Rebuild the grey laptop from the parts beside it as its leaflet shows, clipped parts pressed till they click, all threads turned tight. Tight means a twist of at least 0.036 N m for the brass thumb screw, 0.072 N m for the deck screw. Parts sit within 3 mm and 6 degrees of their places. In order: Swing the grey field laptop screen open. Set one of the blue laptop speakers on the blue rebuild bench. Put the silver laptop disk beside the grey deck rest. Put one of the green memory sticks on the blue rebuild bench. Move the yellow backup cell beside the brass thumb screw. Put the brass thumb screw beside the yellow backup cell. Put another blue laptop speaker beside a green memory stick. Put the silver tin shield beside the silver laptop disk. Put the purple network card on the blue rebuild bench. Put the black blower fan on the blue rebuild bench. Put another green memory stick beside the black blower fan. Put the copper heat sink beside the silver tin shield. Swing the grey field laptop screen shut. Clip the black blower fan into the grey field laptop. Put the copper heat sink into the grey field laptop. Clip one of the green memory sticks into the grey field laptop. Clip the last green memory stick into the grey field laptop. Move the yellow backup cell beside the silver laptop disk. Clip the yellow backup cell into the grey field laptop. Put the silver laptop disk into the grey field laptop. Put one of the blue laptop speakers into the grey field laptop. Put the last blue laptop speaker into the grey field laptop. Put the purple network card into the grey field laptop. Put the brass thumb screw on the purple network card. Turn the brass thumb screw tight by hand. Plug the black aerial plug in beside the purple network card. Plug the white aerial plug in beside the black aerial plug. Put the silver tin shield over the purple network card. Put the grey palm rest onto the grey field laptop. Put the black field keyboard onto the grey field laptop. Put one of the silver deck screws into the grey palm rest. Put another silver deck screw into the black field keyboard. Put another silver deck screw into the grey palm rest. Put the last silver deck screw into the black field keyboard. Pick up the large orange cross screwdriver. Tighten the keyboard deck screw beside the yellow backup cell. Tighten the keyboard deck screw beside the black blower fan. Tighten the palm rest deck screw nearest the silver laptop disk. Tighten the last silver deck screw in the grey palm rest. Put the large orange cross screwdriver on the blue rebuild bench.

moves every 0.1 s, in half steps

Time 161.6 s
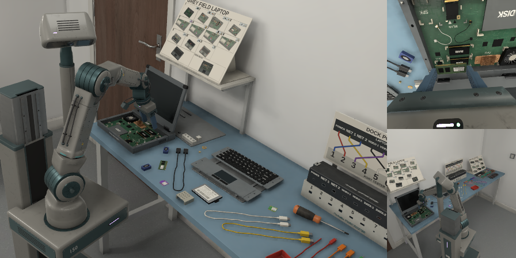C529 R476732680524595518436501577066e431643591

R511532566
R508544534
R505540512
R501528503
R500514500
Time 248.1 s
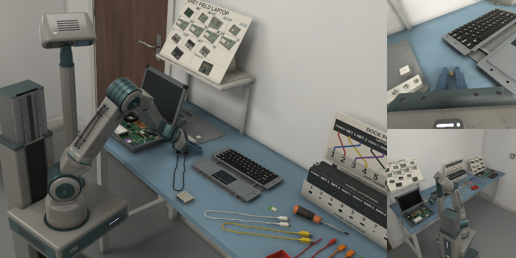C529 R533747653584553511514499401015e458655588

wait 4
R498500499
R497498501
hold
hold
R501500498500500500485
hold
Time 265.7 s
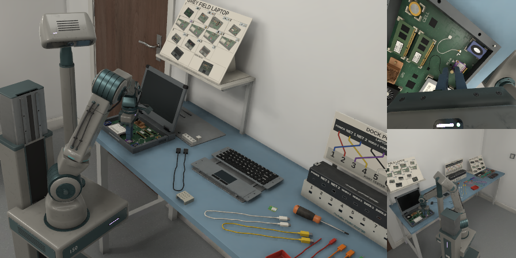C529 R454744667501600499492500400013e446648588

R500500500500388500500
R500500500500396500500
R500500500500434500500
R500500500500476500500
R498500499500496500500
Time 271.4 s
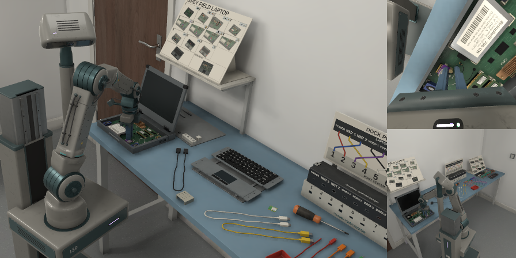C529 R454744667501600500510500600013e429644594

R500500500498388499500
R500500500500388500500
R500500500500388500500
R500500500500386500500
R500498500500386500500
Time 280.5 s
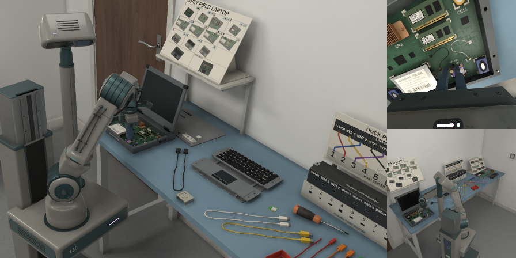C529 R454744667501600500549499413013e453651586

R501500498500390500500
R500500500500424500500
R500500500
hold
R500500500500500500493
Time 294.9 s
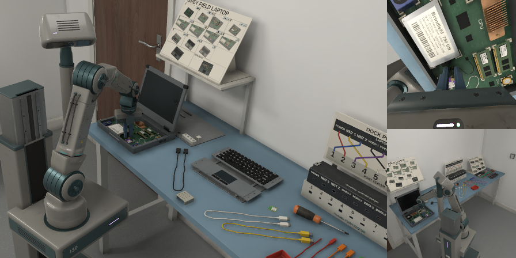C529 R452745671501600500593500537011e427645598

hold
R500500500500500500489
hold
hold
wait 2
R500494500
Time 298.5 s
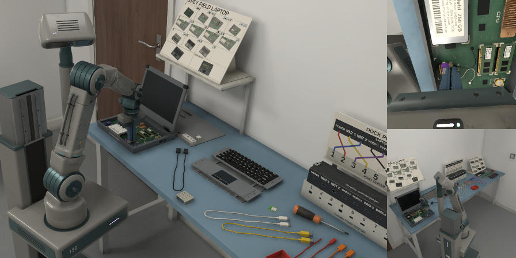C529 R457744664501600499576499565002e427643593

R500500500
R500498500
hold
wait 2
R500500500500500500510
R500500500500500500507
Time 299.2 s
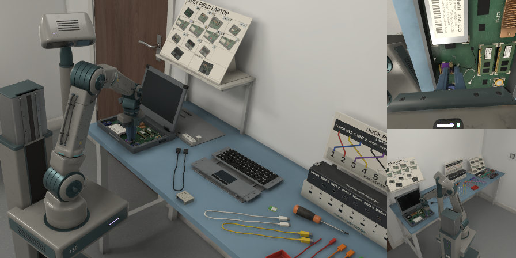C529 R457744664501600499576500565012e427643593

hold
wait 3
R500498500
R500494500
R501488498502498501500
R506480497509494512500
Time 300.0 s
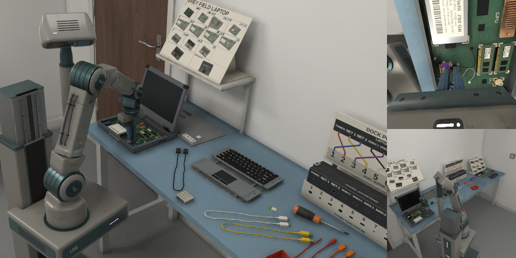C529 R457743664501600499576500566008e426643592

R513476493519488524503
R522482489530480536500
R526486490541474541500
R525490491538478535500
R517494494527486525500
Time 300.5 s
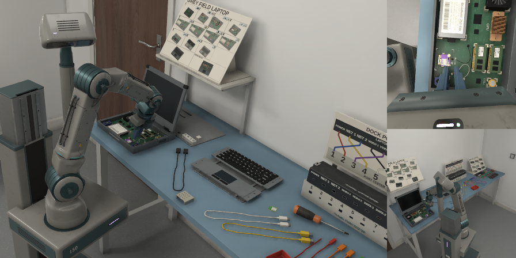C529 R462739661470593523563501577011e433643586

R506498497514492512500
hold
hold
hold
R498508499500502500500
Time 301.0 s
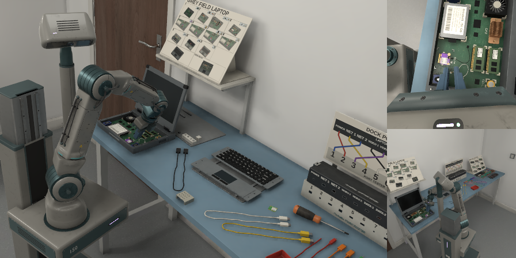C529 R463739661464589527560500580011e435643585

R497516498
R495522497
R497522498
R498518499500502500500
R500512500
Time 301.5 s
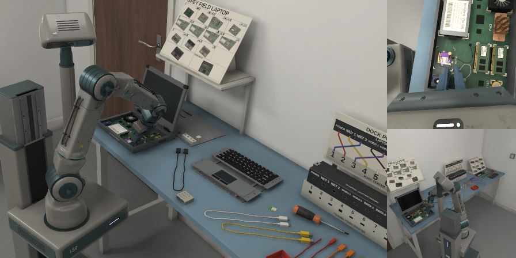C529 R462744660465589528561500579011e436644586

hold
hold
R499500497500500500489
hold
R500500500
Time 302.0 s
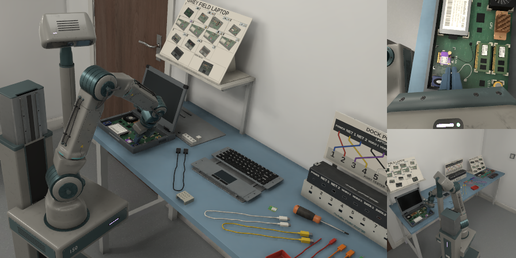C529 R462744660465589528562500579002e437644586

hold
R500498500
R500492500
R500486500
R500484500
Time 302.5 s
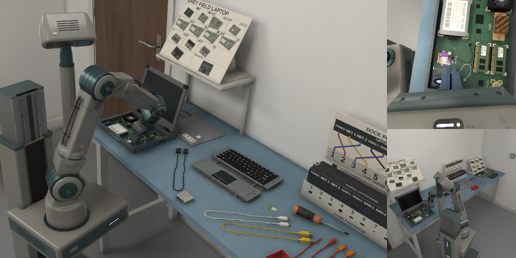C529 R462743660465589528562500579002e436644586

R500484500
hold
hold
hold
R487498507500510500500
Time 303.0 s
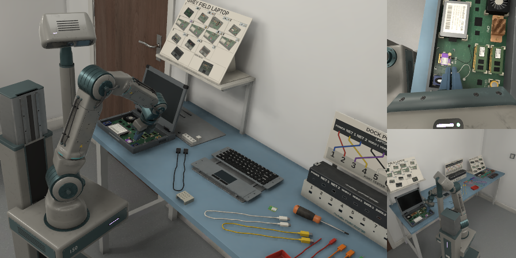C529 R462741661465589528562500579002e435644585

R474498513500522500500
R468498516500526500500
R472498517499524502500
R482498511499516502500
R494500503500506500500
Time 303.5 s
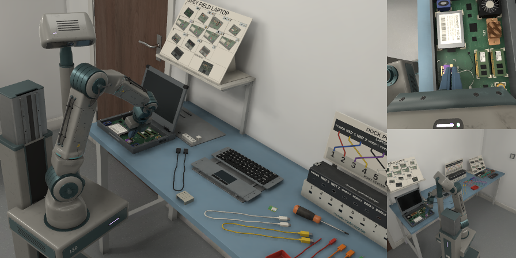C529 R456740664470589534576501566002e429642584

hold
hold
R500506500
R501512498
R503512499
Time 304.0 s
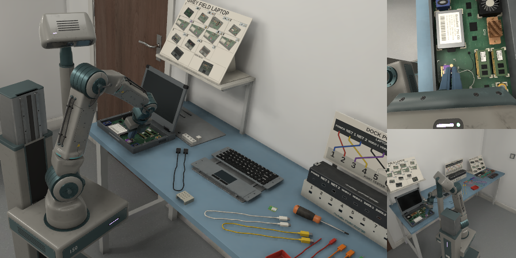C529 R456742664470589534576500565002e430642584

R502508501
R500506500
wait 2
R500504500
R500508500
R499512502
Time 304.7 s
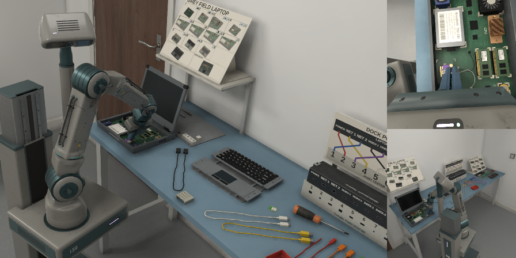C529 R456743664470589534576500565002e431642585

R499516502
hold
R497514501
R500506500
R500500500
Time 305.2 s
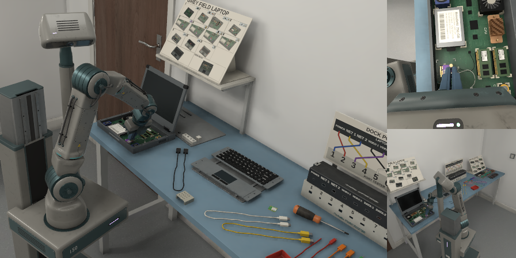C529 R456743664470589534576500565002e431642585

R500498500
hold
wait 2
R501500498
hold
hold
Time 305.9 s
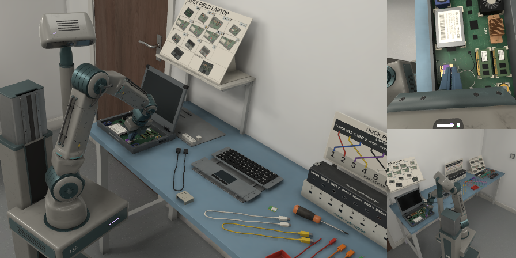C529 R456743664470589534576500565002e431642584

R501500498500500500510
R501500498500500500507
hold
hold
R500498500
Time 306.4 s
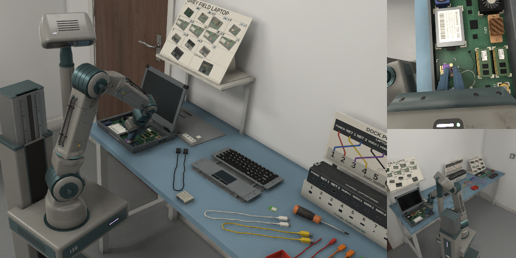C529 R456743664470589534576500565008e431642584

hold
hold
R500500500500500500492
hold
hold
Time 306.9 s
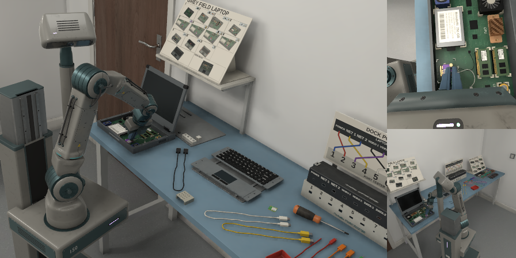C529 R456743664470589534576500565002e430642584

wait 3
R499504502
R499508502
R499512502
R499516502
R499516502
R499514502
R499508502
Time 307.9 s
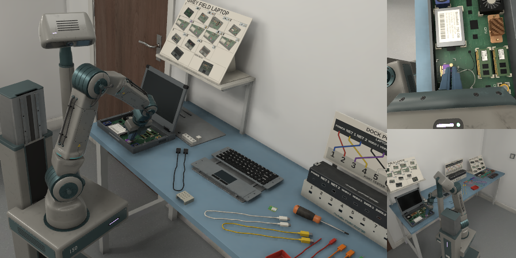C529 R456743664470589534576500565002e431642585

R500502500
R500500500
hold
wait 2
R500500500500500500510
R500500500500500500507
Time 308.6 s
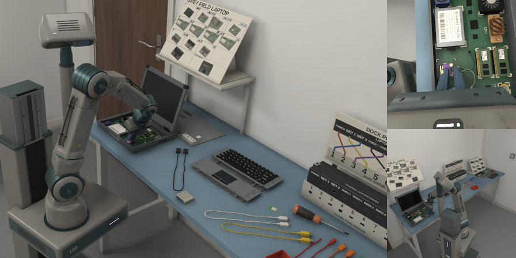C529 R456743664470589534576500565012e431642584

hold
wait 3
R500498500
R500494500
R500484500
R502466497
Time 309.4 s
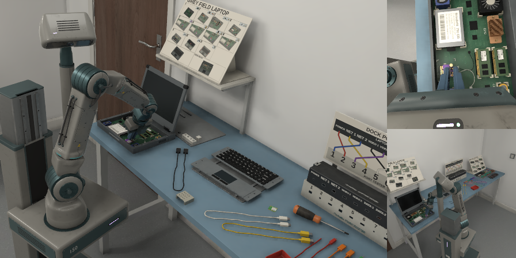C529 R456742664470589534576500565008e430642584

R505450491501498498500
R517448470500488491500
R532458447501476487540
R551476421502466480540
R565492401502458476534
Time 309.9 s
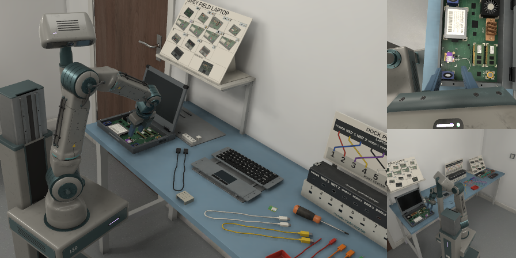C529 R463731653474592531564493576048e423640578

R571500391500452475500
R573502390499450477500
R573504390498448476500
R573504387498448476500
R573502387497448477500
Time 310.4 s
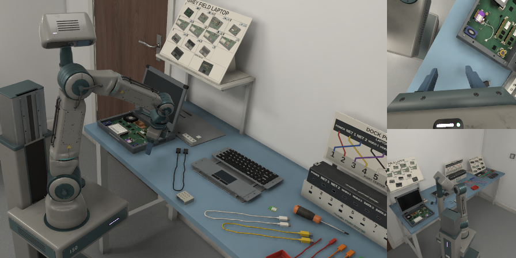C529 R482731624483596521521483596062e421639573

R574502388494448478500
R574502388493448480500
R573502387492448482500
R574502388491448483500
R574504388491448483500
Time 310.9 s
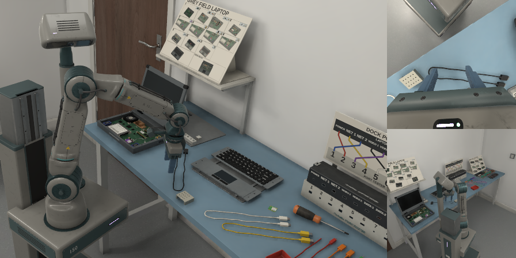C529 R501731594492599509471489595062e426640570

R573506392490450485500
R565510401489452487500
R549520425492464491500e531508497
R533530450495476493500
R518530476496488495500
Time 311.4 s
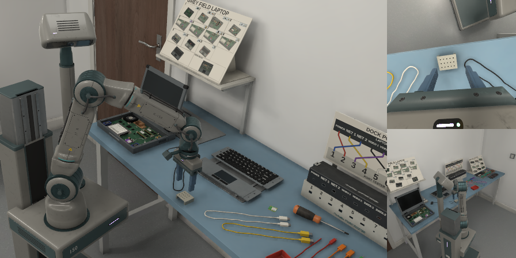C529 R516735572499600501438499578062e435642568

R508524491
R500514500
R499506502500500500500
hold
hold
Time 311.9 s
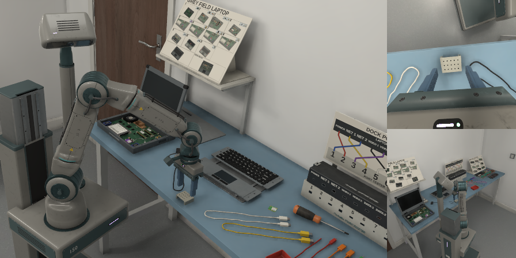C529 R516739570500600500437500577062e437642568

R498510499
R497522498500498500500
R497532496
R497534496498498499500
R499526497
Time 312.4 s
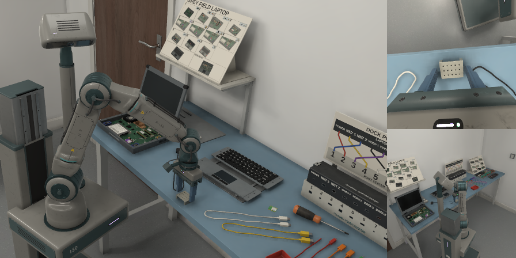C529 R516745570500600499436501576062e439643568

R498516499
hold
R500502500500500500480
hold
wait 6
R500498500
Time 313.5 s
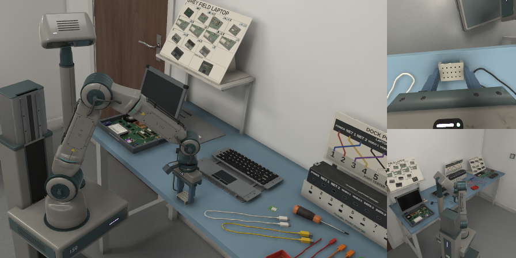C529 R516747570500600499435501576052e440643568

R500490500
R499478502
R496456503
R493438508
R480438528
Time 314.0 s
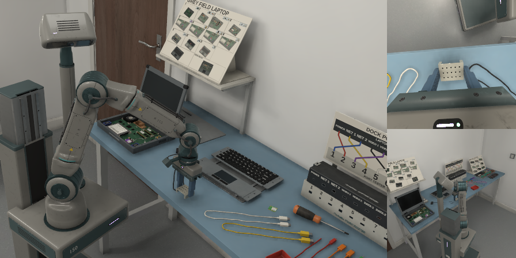C529 R515738571500600499436501576052e435642568

R464450551
R446472580
R432488600
R427498608
R425500609
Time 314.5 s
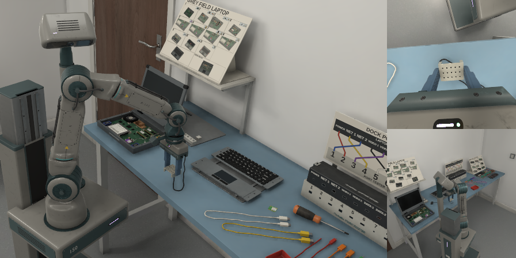C529 R501731592501600499436502577052e422639571

R425500609
R424498611
R422500610503498504500
R425500609
R425500609502500501500
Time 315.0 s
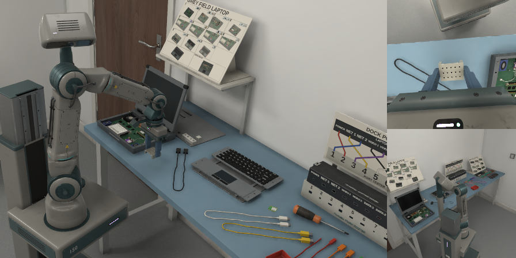C529 R481731621500600499435501576052e416638573

R424498611
R424498611
R426500607
R429504605
R434508596
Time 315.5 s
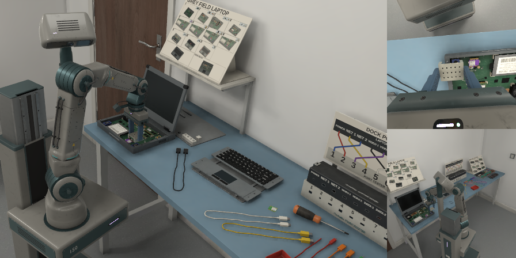C529 R461731651501600499435501576052e420639580

R450520573
R467532546
R485532522
R496526507
R500514500
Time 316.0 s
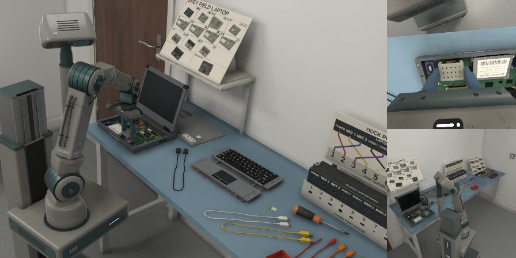C529 R453738662501600500435500576052e426642587

hold
hold
hold
R501504498
R501508498499500502500
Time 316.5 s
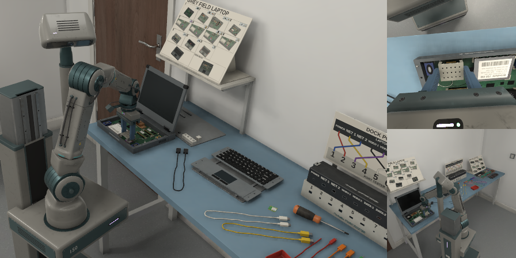C529 R454739662500600500435500576052e427642587

R502516501
R502520501
R500518500498498499500
R500512500
R502510501500500500500
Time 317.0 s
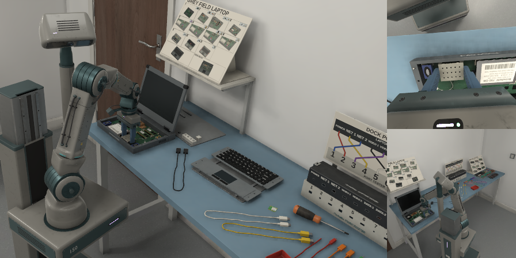C529 R454743662500600499435501576052e429643589

R500506500
hold
hold
R501506498
R501510498
R501514498
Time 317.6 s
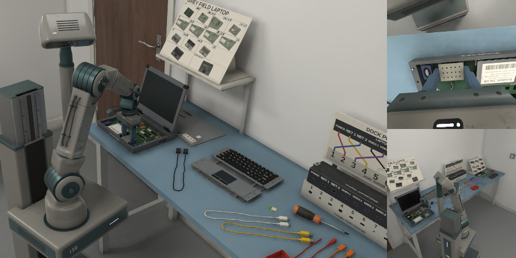C529 R454744662500600500435501576052e429643589

R501520498
hold
R499516497
R499508497
R499500497
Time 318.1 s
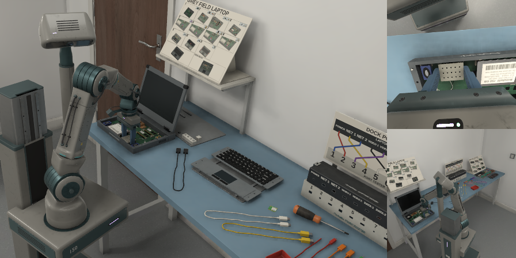C529 R454744662500600500435500576052e430643589

R499498497
hold
hold
R500500500500500500500
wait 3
R500500500500500500508
hold
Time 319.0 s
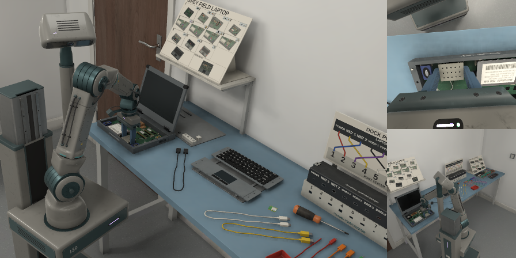C529 R454744662500600500435501576052e429643589

R501500498499500502510
R501500498499500502505
hold
hold
R498496499
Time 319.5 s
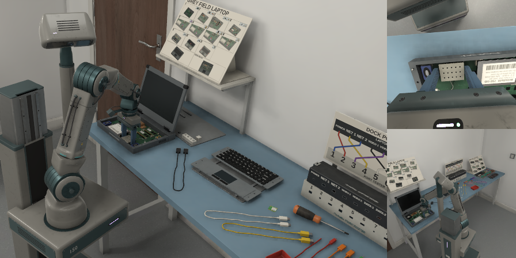C529 R454744662500600499435500576057e430643589

R498492499
R500482500
R503464499
R510450494500504500500
R529448482500514500500
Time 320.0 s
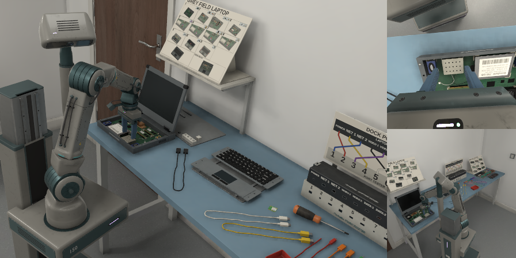C529 R455736661500600499437500577057e427642587

R555458467500524500539
R583476450500536500500
R602490441500544500500
R611498437500548500500
R612500435498548499500
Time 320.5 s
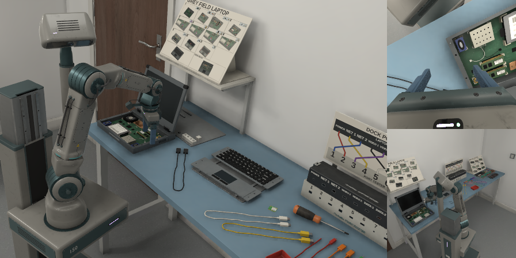C529 R480731647499600500469500595096e428641582

R613502433498548499500
R616500432501550498500
R614500431501550498500
R613500433500548500500
R612502435500548500500
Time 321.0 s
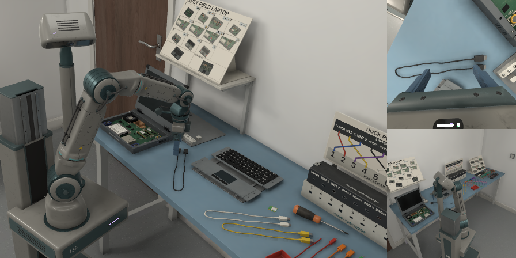C529 R510731629499600500514500599096e440644581

R613502433498550499500
R613500433498550499500
R613500433501548498500
R613500433501548498500
R608502435500548500500
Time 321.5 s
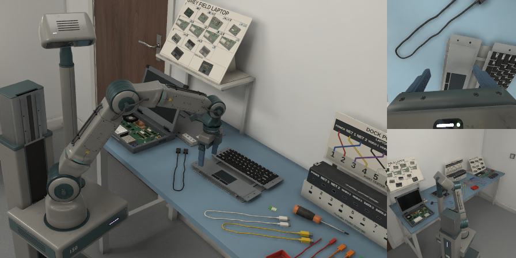C529 R540731611499600500556500583096e458653580

R600510441500544500500
R580520451501534498500
R552534469499522497500
R527542485498512499500
R509536496
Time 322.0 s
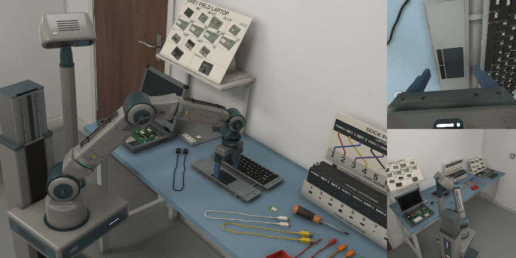C529 R556739602499600500574501567096e472663580

R503524499
hold
hold
hold
R498506503
R496514507501498498500
